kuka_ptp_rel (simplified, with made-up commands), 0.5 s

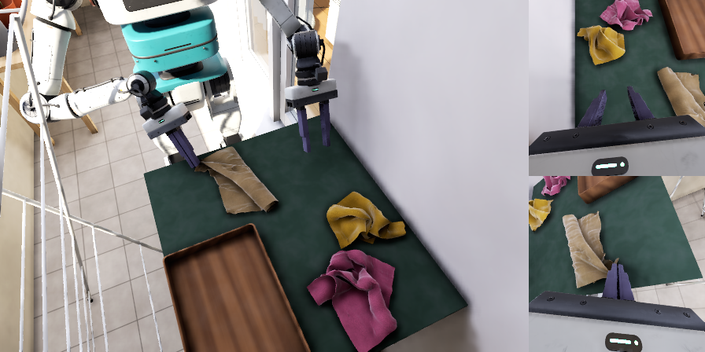R joints 29 36 -64 128 14 -80 97, 417 -69 26, 56 23 -80, -26 -86 -43, 2. L joints 27 30 -16 110 30 -93 28, 559 260 102, 53 -7 -84, 2 -100 9, 50. Torso joints 376. Base. Camera 1050 -75 784, -54 19 -82, 38 92 -3

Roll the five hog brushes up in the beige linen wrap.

R: PTP_REL {A1 -0.37, A2 0.27, A3 -0.16, A4 0.15, A5 -0.81, A6 0.51, A7 0.12}
R: GRIP(17.7)
